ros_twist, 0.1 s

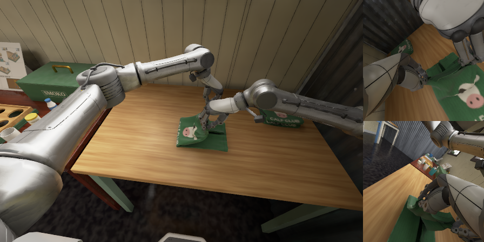R 549 -49 141, 0 25 -97, 1 97 25, 0, tips 18 48 132, 26 62 136, 6 60 134, -11 56 132. L 689 -53 140, 0 15 -99, 1 99 15, 0, tips 20 -55 130, 24 -66 137, 6 -59 134, -11 -56 131. Base. Head 7 46. Camera 137 8 591, 69 8 -72, 12 -99 0

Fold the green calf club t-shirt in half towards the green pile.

right_twist: {linear: {x: -0.001, y: -0.055, z: -0.011}, angular: {x: 0.09, y: 0.01, z: 0.04}}
right_gripper: {position: 0.000}
right_thumb: {thumb_x: 0.000, thumb_y: 0.000, thumb_z: 0.000}
right_index: {index_x: 0.000, index_y: 0.000, index_z: 0.000}
right_middle: {middle_x: 0.000, middle_y: 0.000, middle_z: 0.000}
right_ring: {ring_x: 0.000, ring_y: 0.000, ring_z: 0.000}
left_twist: {linear: {x: 0.003, y: -0.044, z: -0.008}, angular: {x: 0.05, y: -0.01, z: 0.00}}
left_gripper: {position: 0.001}
left_thumb: {thumb_x: 0.000, thumb_y: 0.000, thumb_z: 0.000}
left_index: {index_x: 0.000, index_y: 0.000, index_z: 0.000}
left_middle: {middle_x: 0.000, middle_y: 0.000, middle_z: 0.000}
left_ring: {ring_x: 0.000, ring_y: 0.000, ring_z: 0.000}
cmd_vel: {linear: {x: 0.000, y: 0.000}, angular: {z: 0.00}}
head: {pan: 0.00, tilt: 0.00}
